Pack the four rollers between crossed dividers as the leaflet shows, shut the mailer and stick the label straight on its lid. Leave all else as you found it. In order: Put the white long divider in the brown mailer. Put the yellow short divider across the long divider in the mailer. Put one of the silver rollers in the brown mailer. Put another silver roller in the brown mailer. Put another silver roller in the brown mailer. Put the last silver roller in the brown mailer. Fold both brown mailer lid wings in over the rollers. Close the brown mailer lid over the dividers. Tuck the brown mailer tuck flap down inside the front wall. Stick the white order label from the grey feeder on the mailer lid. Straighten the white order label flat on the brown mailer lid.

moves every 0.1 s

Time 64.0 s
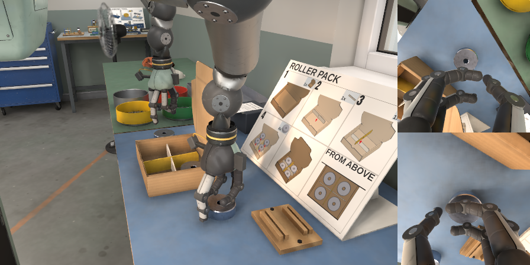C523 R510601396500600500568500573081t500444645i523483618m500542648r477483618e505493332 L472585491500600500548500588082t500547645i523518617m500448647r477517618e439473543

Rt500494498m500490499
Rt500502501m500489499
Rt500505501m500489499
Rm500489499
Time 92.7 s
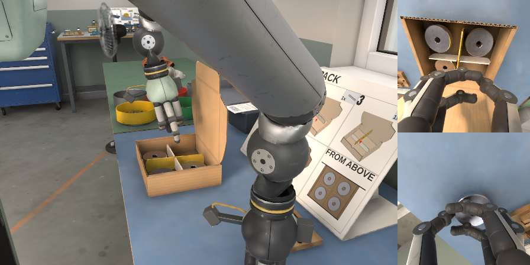C523 R524603343500600501521499598061t500477643i523483618m500556647r477483618e485485298 L480581448519598496472510596070t500531645i523518617m500443647r477517617e463484519

R497472506 L493484516488488499500t500495500m500505499
R493466516499501500500 L490476523483483499500t500495500m500508500
R487466527499502500500 L489472527479480500500t500495500m500510500
R482474539500502500500 L489470529477479502500t500495500m500511500
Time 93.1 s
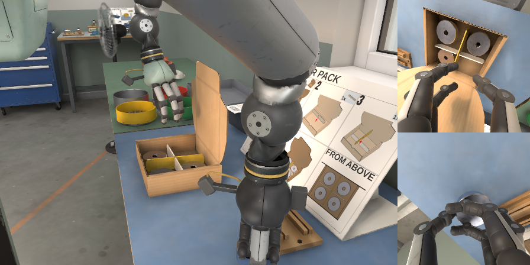C523 R521591349500600500522500598061t500479643i523483618m500557647r477483618e484481297 L477572456523595478450531581058t500526645i523480646m500451647r477481646e442483541

R479485547500503500500 L489470529477480503500m500511500
R477491549500503500500 L492471528477481505500t500498500m500511500
R477492549500503500500 L495472526476482506500m500511500
R478492549500503500500e526499534 L499474524476482508500m500512500
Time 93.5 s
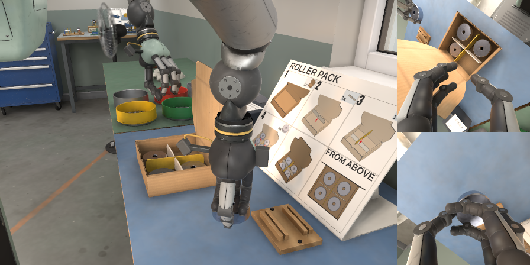C523 R512586370500600500527500596061t500479643i523483618m500557647r477483618e493482307 L474559467527584453428550548041t500523645i523479646m500464647r477480646e408483558

R477491550501503501500e526498540 L501476524476483509500m500512500
R478491550501503500500 L505478522476484511500m500508500
R477491550501503500500 L508479520476485512500t500495499i500502500m500499500r500502500
R478493550500503500500 L512482518476487513500t500499500i500500501m500501500r500499500
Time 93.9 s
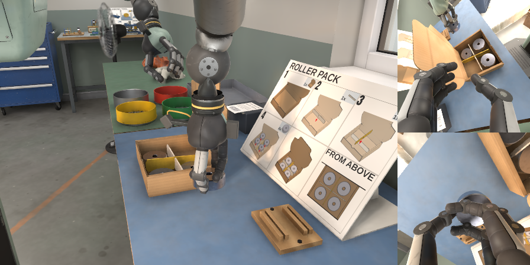C523 R502584393500600500531500595061t500479643i523483618m500557647r477483618e504482325 L476549476529568433412546509030t500522645i523479646m500474647r477480646e389482560

R480494550500503500500e518500556 L515485516476488514500t500501500m500505500
R482495552501503500500e515491561 L518486514476489515500i500499500
R484496552501503500500e510492559 L520487512476490515500e512502501
R485498550501503500500e505501556 L520490509479492514500e516505500
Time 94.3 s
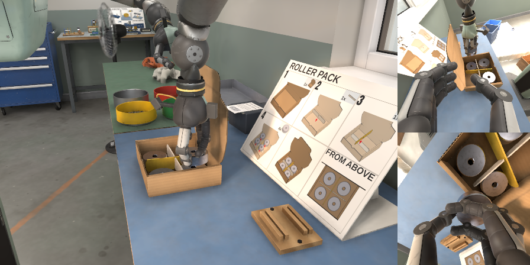C523 R494583416499600499535501594061t500479643i523483618m500557647r477483618e511480352 L485542483529546416405522480026t500522645i523479647m500478647r477479646e390483560

R486499551501503500500e501505554 L519493506483495513500e518508498
R487500552501503500500e497507554 L514496503487497510500
R488501551501503499500e493508553 L509496502492498506500
R491502546501502499500e491507547 L504498500496498502500
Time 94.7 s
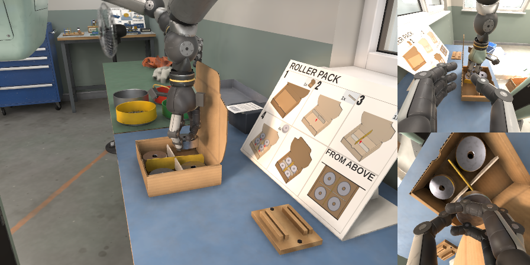C523 R488584439499600499540502592061t500479643i523483618m500557647r477483618e510483376 L492540486527533410404502472026t500523645i523479646m500479647r477479646e396486559

R492501540501502500500e490507540 L500499498499499500500
R495500528501502500500e492505527 L499499498500500500500
R497499519e494503518
R499499508e497500509
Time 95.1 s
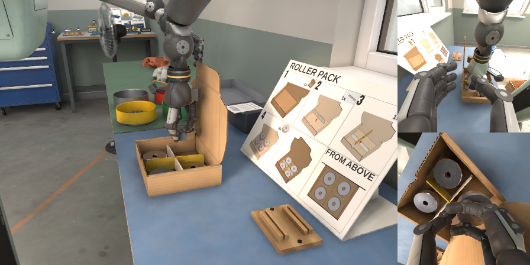C523 R486585453499600498542502591061t500479643i523483618m500558647r477483618e506485389 L492540486527532409404501472026t500523645i523479646m500479647r477479646e396487559

hold
hold
hold
hold
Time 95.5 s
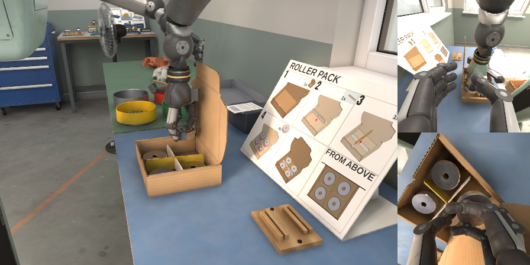C523 R486585454499600499542501591061t500479643i523483618m500558647r477483618e506485390 L492540485527532409404501472026t500523645i523479646m500479647r477479646e396486559

hold
R500498498 L499498498
R500498497 L499498497
hold
hold
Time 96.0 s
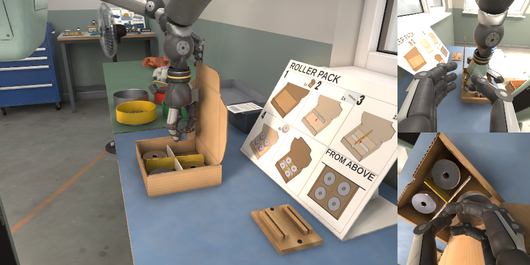C523 R486585453499600499542501591061t500479643i523483618m500558647r477483618e506485389 L492539485527532409404501472026t500523645i523479646m500479647r477479646e396486559

R499497499
R500498499501500499500
R503505500502498499500
R505513499503497498500
R504517499502498499500
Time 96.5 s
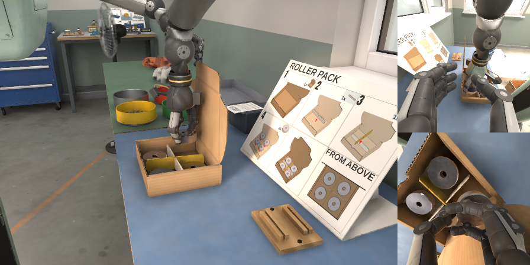C523 R487589454501600501540499592061t500479643i523483618m500558647r477483618e506487388 L492539485527532409404501472026t500523645i523479646m500479647r477479646e396486559

R501518499
R499516499
R498513498 L499499499
R498508496
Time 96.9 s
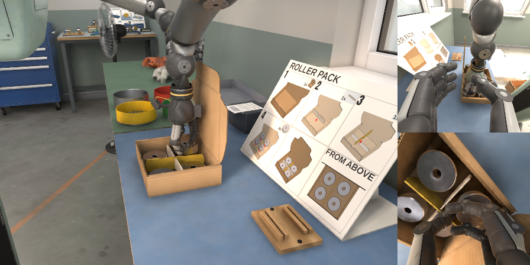C523 R488597454501600501539499592061t500479643i523483618m500558647r477483618e505492389 L492539485527532409404501472026t500523645i523479646m500479647r477479646e396486559

R497504493
R498501495
hold
R501500502
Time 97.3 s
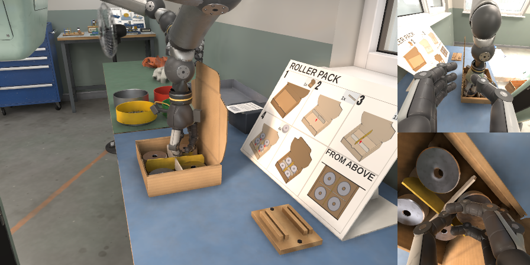C523 R487599452501600501539499592061t500479643i523483618m500558647r477483618e505494388 L492539485527532409404501472026t500523645i523479646m500479647r477479646e396486559

R501503504
R501505503
R500505501e498502505
R500502500e498501506
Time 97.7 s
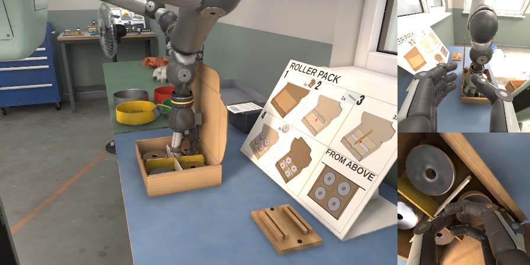C523 R488602454501600501539499592061t500479642i523482616m500558647r477483618e504495390 L492539485527532409404501472026t500523645i523479646m500479647r477479646e396487559

R499500499t500490504e499501503
Rt500485505i500502504e499501502
Rt500484505i500503505
Rt500495503i500501502
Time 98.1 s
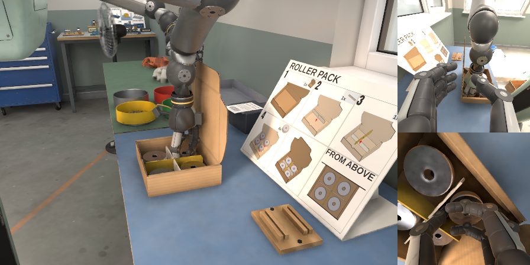C523 R488602455501600502539498592063t500461647i523483619m500541648r477483618e504495390 L492539485527532409404501472026t500523645i523479646m500479647r477479646e396487559

Rt500511500i500499499
Rt500526495i500499498
Rt500521495i500499498m500510500
Rt500525494m500520499
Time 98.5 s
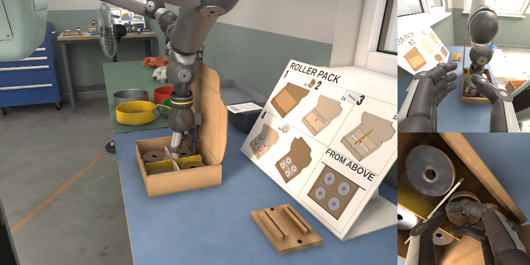C523 R488602454500600501539499592063t500462648i523483618m500543648r477483618e504495390 L492539485527532409404501472026t500523645i523479646m500479647r477479646e396487559

R500500500501500499500t500529491m500520498
Rt500528489m500520496
Rt500522489m500514497
Rt500510495m500503501
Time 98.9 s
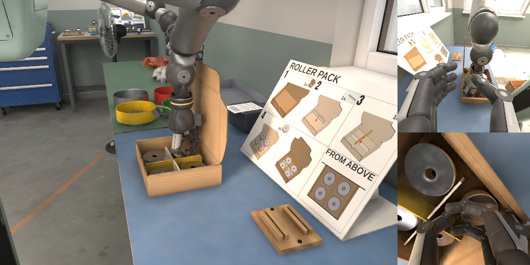C523 R488602454501600501539498592064t500488640i523483618m500569645r477483618e504495390 L492539485527532409404501472026t500523645i523479646m500479647r477479646e396487559

Rt500496501m500494502
hold
Rt500485505
Rt500477507
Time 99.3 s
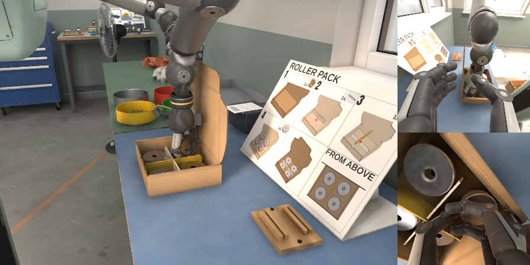C523 R488602454501600502539498592066t500482642i523483618m500566646r477483618e504495390 L492539485527532409404501472026t500523645i523479646m500479647r477479646e396487559

Rt500477506
R499501498t500494502m500498501
R499500498t500505498
R498499497t500512496m500498501
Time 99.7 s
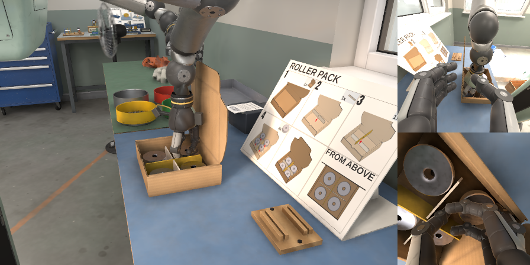C523 R488602454501600502539498592079t500468646i523483618m500565647r477483618e504495390 L492539485527532409404501472026t500523645i523479646m500479647r477479646e396487559

R498495497t500511496
R498487496t500504499
R498482495t500499501
R499488496t500497502m500497502
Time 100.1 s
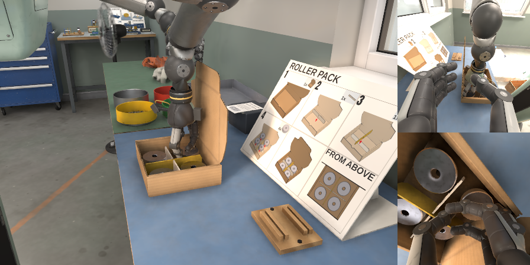C523 R487597453501600502539498592071t500476644i523482618m500564647r477483618e505492388 L492539485527532409404501472026t500523645i523479646m500479647r477479646e396487559

hold
hold
R499489499
R499479497
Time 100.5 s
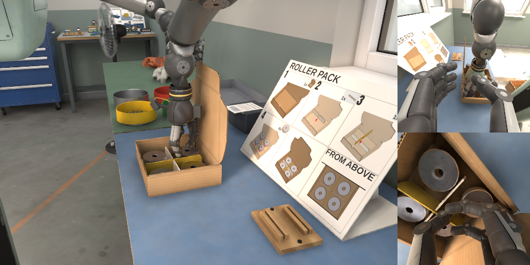C523 R487595453501600502539498592071t500474645i523482618m500563649r477483618e506491388 L492539485527532409404501472026t500523645i523479646m500479647r477479646e396487559

R497481492
R494488488
R496495490
hold
